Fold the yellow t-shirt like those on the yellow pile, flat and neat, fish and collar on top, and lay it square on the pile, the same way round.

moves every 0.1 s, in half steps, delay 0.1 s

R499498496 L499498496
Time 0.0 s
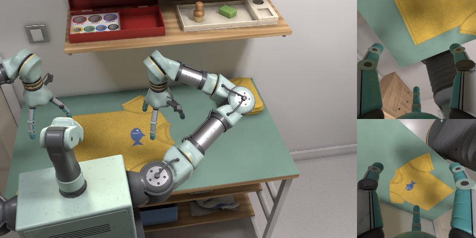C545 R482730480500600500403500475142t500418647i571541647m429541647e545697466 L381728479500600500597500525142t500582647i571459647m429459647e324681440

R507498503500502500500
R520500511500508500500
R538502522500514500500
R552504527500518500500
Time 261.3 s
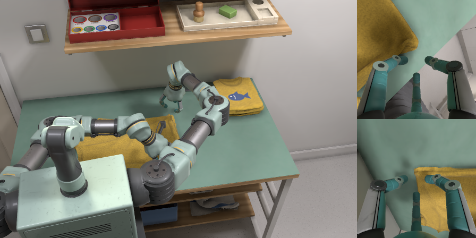C545 R493781555491597523460518410042t500471647i525514647m474514647e531718479 L489779475548587508587452506042t500529646i525485647m475485647e391729464

R512474443493490497500 L405478466506522523500
R512478441493490497500e531480478 L407480468504522522500e462464505
R509484439493490497500 L411484469504520522500e450464503
R509488437493490497500 L418488472503518518500e456464502
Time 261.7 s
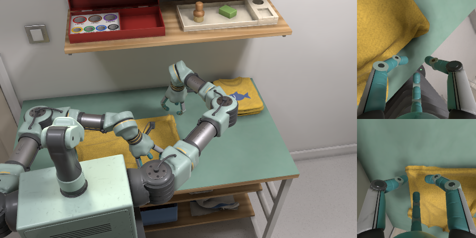C545 R495777546491598519465515407042t500471647i525514647m474514647e538714475 L473775470537593506593463494042t500529646i525485647m475485647e381719466

R510494433493490495500 L424496473503518518500e457464500
R510496429491490496500 L431498476501518516500
R511498425491490496500 L433502477501516516500
R510500421491490496500 L437504477501516516500
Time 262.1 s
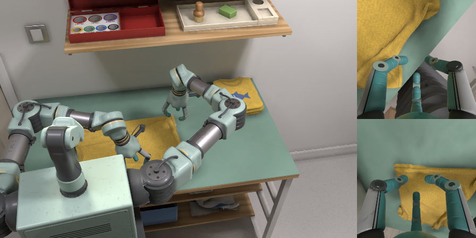C545 R497776535493599515471512405042t500471647i525514647m474514647e544713470 L459774466528596505595474483042t500529646i525485647m475485647e373714466

R511502417493490495500 L437506479501516516500
R511504415493490495500 L441508478501516514500
R513506412493490495500 L444510482500514512500
R511506413491490496500 L448512481500514512500
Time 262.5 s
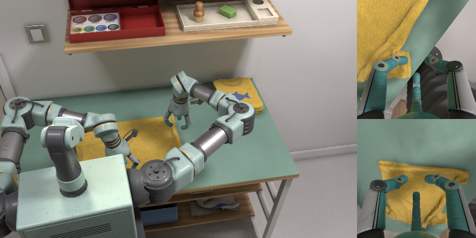C545 R499777521495599510477509403042t500471647i525514647m474514647e550713464 L448776462519598503595482473042t500529646i525485647m475485647e368710465

R511508413491490496500 L450512483500514512500
R509508415491492496500 L452514482500514512500
R510510419493492495500 L456514483500512510500
R509510423493492497500 L459514487500510510500
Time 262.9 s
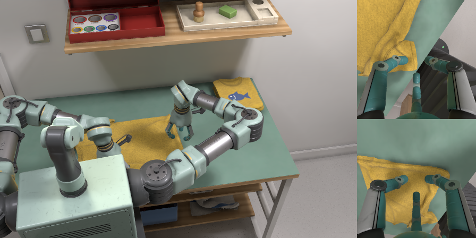C545 R501778506497600506483505402042t500471647i525514647m474514647e556713457 L439778459513599502593489465042t500529646i525485647m475485647e363708465

R507510428493492497500 L463514488499510508500
R506508434493494497500 L467514488499510508500
R506508442495494497500 L472512489501508506500
R505506450495496497500 L476510490501506506500
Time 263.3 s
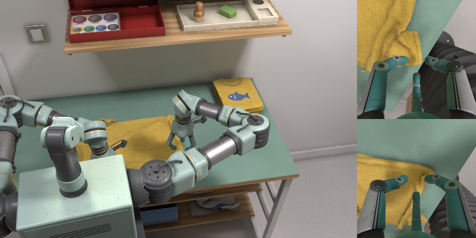C545 R503781494499600502488502401042t500471647i525514647m474514647e560714451 L433781458507600501591494460042t500529646i525485647m475485647e361707464

R502504467498496498500
hold
hold
hold
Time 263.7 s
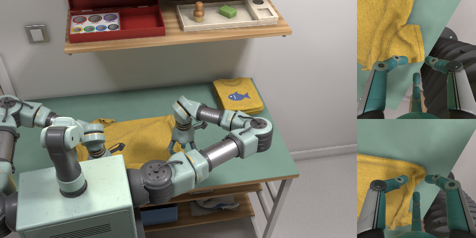C545 R503782488500600500490500400042t500471647i525514647m474514647e561715449 L430783457505600501590496457042t500529646i525485647m475485647e360707464

R501502494 L497504494
R502508487 L496510491
R505516483 L494518487498500502500
R505520481 L494524487
R505524481 L494528487
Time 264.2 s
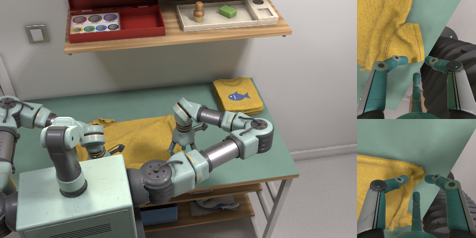C545 R504783486500600500490500400042t500471647i525514647m474514647e562715448 L429784456504600501590496457042t500529646i525485647m475485647e360708464

R505528481 L494530487500502502500
R503530483 L494530489
R504530487 L496530491501500504500
R501530492 L497530494
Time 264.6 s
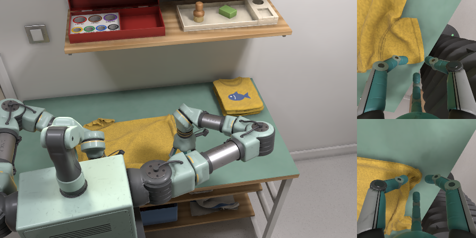C545 R505788483500600500490500400042t500471647i525514647m474514647e563717446 L429790454503600500590497456042t500529646i525485647m475485647e360711464

R499530494 L497530494499500504500
R499530496 L499526496
R499526496e496502509 L499522496
R500522498 L499518496
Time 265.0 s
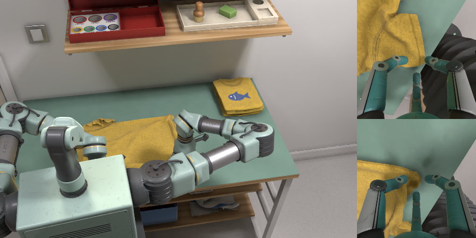C545 R505794483500600500490500400042t500471647i525514647m474514647e563718446 L428795453501600500590499457042t500529646i525485647m475485647e362715465

R498514498500500500500 L497514496
R498508498 L498508498
hold
hold
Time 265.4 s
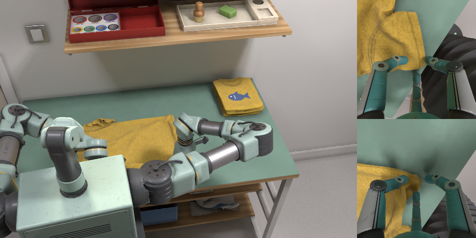C545 R505798483500600500490500400042t500471647i525514647m474514647e562718447 L428798453501600500590499456042t500529646i525485647m475485647e363717465

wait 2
R500498498 L499500496
R500500498 L499502496
R500502498 L499504496
R497504496 L498504498
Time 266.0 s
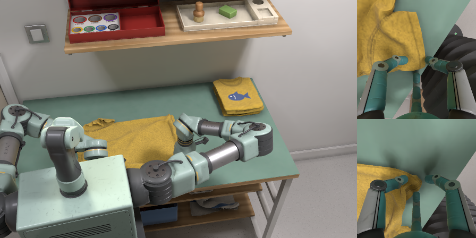C545 R505798483500600500490500400042t500471647i525514647m474514647e562719447 L428799453501600500590499457042t500529646i525485647m475485647e363717465

L498504498
R498502498
R500502498 L500502498
R500504498 L500502498
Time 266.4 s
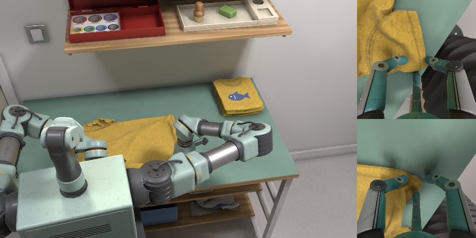C545 R505799483500600500490500400042t500471647i525514647m474514647e562719447 L428800453501600500590499457042t500529646i525485647m475485647e363718465

L500504498
Rm501500500 L500504498
R500500498
hold
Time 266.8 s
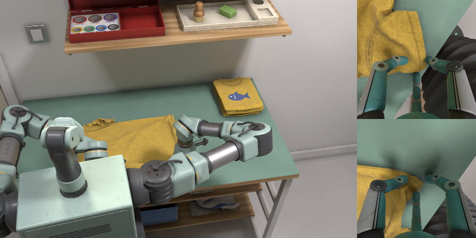C545 R505800482500600500490500400042t500471647i525514647m475514647e562719447 L428800453501600500590499457042t500529646i525485646m475485647e363719465

L497502496
Li501500501
R498498498 Li502500501
hold
L499502496i502500501
R500498498
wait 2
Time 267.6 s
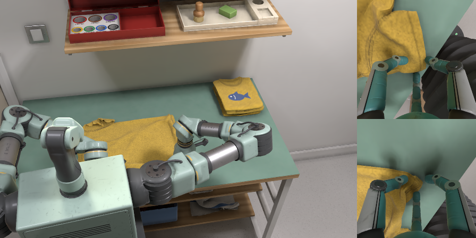C545 R505800483500600500490500400042t500471646i525514647m475514647e562719448 L428801453501600500590500457042t500529646i525485646m475485647e363719465

R500500498
hold
R500502498
hold
Rm499500500
R499502496 Li502500502
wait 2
Rt500500501
hold
Li503501501
Rt500499501
hold
R499500496
Rt500499500
Li503500501
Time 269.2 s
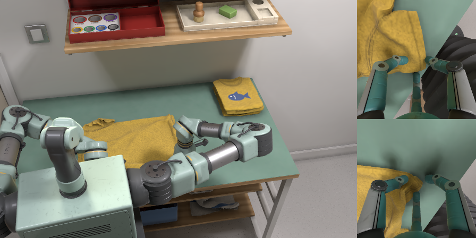C545 R505801482500600500490500400042t500471647i525514647m475514647e562719447 L428800453501600500590500457042t500529646i525486647m475485647e363719465

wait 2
Rt500504500i496498500m504498500 Lt500496500i498502501m504502500
R498502498t500505500 Lt500495500i496503500m505503500
Rt500505500i496498500m505498500 Lm505503500
Rt500501500i496498500m505497500 L499502496t500495500i499501500m505503500
R499500494i496498500 L499502494498500500500t500495500m505503500
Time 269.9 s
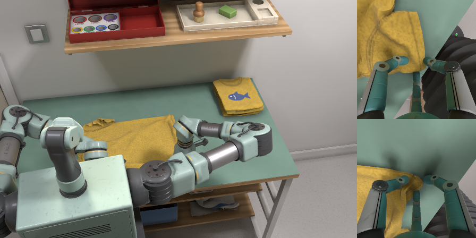C545 R505801483500600501490501400035t500474647i522512647m478513647e562719448 L428800453501600500590500457035t500524646i523486647m479488647e363718465

Ri496498500m505497500 Lt500495500m505503500
Ri496498500m505497500 Lt500495500i500501500m505503500
R499502496i496498500m505497500 Lt500495500m505503500
Ri496497500m505497500 Lt500495500m505503500
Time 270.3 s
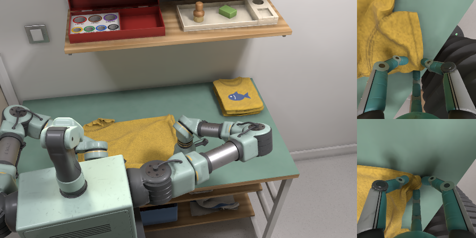C545 R505801483500600501490500400029t500473647i517510647m483510647e562719447 L428800453500600500590500457027t500518647i524485647m484491647e363718465

Ri496497500m505497500 Lt500495500i500501500m505503499
Ri495497500m506497500 Lt500495500m505503499
Ri495498500m506497499 Lt500495500m505503500
Ri495498500m506497499 Lt500495500m504502500
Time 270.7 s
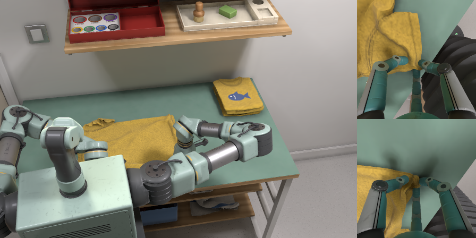C545 R505801483500600500490500400021t500473647i513507647m488507647e562719447 L428800453500600500590500457019t500512647i524485646m490494647e363719465

Ri495497500m506497500 Lt500495500m505503500
R499500496i495497500m505497500 Lt500494499m506504499
Ri494497499m502499499 Lt500493499m506504499
Ri493497499 Lt500493496i494504498m508505495
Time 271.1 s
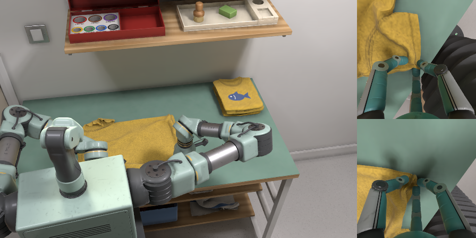C545 R505800482500600500490500400015t500473647i509504648m492504648e562719447 L428800453500600500590500457015t500509648i525485647m493495648e363718465

Ri492497499 Lt500482490i481511492m520513486
R500502498t500506498i491496495m510496495 Lt500474483i471516484m530519474
Rt500516494i480489485m523489486 L498502500t500472481i474515483m533521470
Rt500524488i470484473m533484474 Li483510489
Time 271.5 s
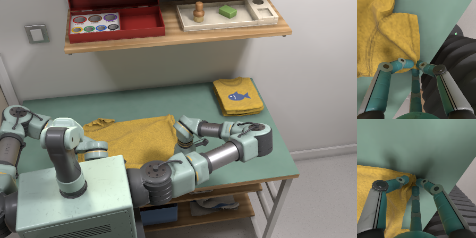C545 R506800482500600500490500400013t500474647i506502649m490503648e562719447 L428800453500600499590499457002t500506647i510494641m495493648e363719465

R498500500t500521489i467485471m535485472
hold
Rm534486473
L498502500
R498502498
hold
hold
R500500500
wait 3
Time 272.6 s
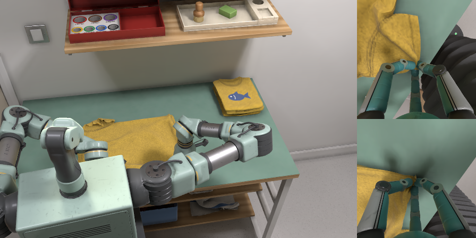C545 R505801482500600500490500400006t500482644i507498647m492499646e562719448 L428801453500600499590499457001t500506647i509494641m495493647e363719465

hold
R498502500
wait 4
R500500500
hold
hold
hold
R498502498
hold
hold
hold
R500498498 L498498498
R500494498 L498492498
R502488498 L495486497
R501482496 L495478495
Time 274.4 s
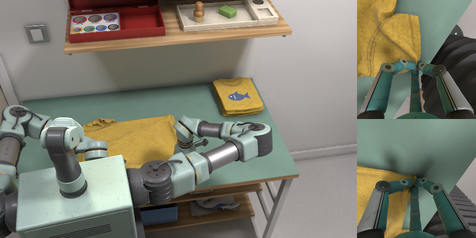C545 R505801482500600500490500400006t500482644i506498647m492499646e562719447 L428800453500600499590499457001t500506647i509494641m495493647e363719465

R503476493 L495474493
R503474491 L497472492
R503474493 L497470492502500502500
R503476493 L497470492
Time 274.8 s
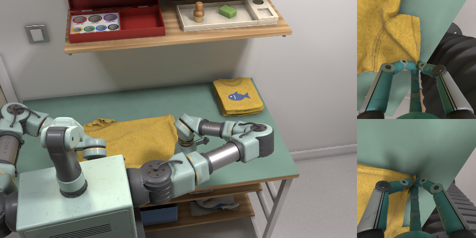C545 R506797482500600500490500400006t500482644i506498647m492499646e563718446 L428796452500600500590499457001t500506647i509494641m495493647e362716465

R503476495 L497470494
R503478493 L497474494
R503480493 L495478495500498500500
R501484496 L497482494
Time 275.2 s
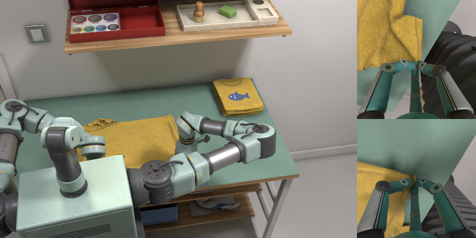C545 R507794481500600500490500400006t500482644i506498647m492499646e564718444 L427792452500600500590500457001t500506647i509494641m495493647e362712465

hold
R500494498
hold
hold
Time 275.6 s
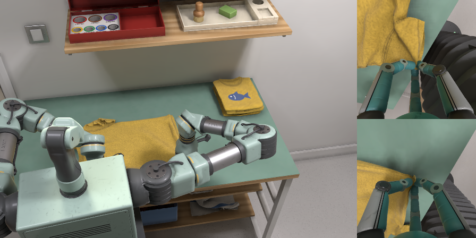C545 R507792481500600500490500400006t500482644i507498647m492499646e564717444 L427790451500600500590500457001t500506647i509494641m495493647e362711464

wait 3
R500494498 L498492498
R500494498498498498500 L498484498498500498500
R500490500 L498478498
R500490500496500499500 L498474498497500496500
R500490502 L498472498497500496500
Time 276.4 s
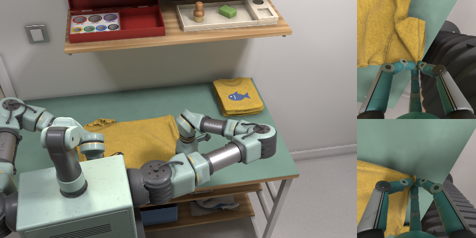C545 R507792481500600499491499400006t500482644i506498647m492499646e564717444 L427788451500600499590500457001t500506647i509494641m495493647e361710464

R500490502496500499500 L498470500495500497500
R501488504496500499500 L498470500495500497500
R501488506494500499500 L496468503495500497500
R499488506494500499500 L496468503495502497500
